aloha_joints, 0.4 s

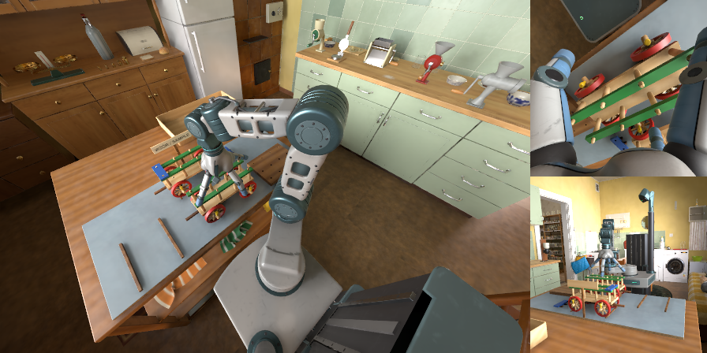R joints 52 -79 -11 125 6 68 7, 398 -29 960, 0 -4 -100, 97 25 -1, 160, tips 0 -91 158, 124 0 138, 0 90 158, -124 0 138. Torso joints 525. Base. Camera -3 114 1490, 47 -40 -79, -65 -76 0
[0.905, -1.378, -0.200, 2.173, 0.101, 1.184, 0.124, 1.00, 0.000, -0.091, 0.158, 0.124, 0.000, 0.138, 0.000, 0.090, 0.158, -0.124, 0.000, 0.138, 0.525, 0.000, 0.000, 0.000]

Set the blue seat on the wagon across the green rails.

[0.918, -1.298, -0.141, 2.066, 0.099, 1.229, -0.080, 0.88, 0.000, -0.080, 0.157, 0.124, 0.000, 0.139, 0.000, 0.080, 0.158, -0.124, 0.000, 0.138, 0.525, 0.000, 0.000, 0.000]
